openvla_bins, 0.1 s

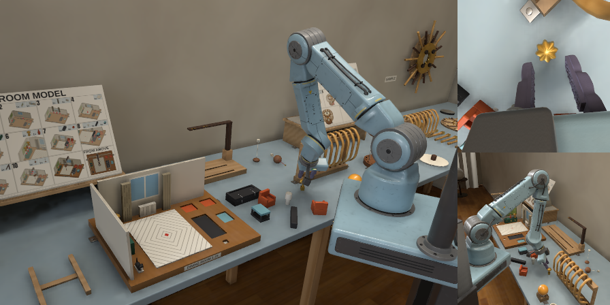R 279 85 1471, -11 62 78, 99 3 11, 35. Base. Camera 702, 7 -91 -40

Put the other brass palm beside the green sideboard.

128 128 128 128 128 128 123 128 128 128
